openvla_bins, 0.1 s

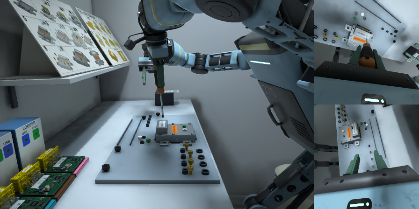R -30 -99 966, -2 88 -47, -100 1 7, 42. L 9 -80 728, 9 87 49, -18 -47 86, 33. Base. Camera 308, -4 -97 -23

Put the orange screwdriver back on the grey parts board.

127 129 119 128 128 128 98 125 129 130 131 99 111 1 128 128 128
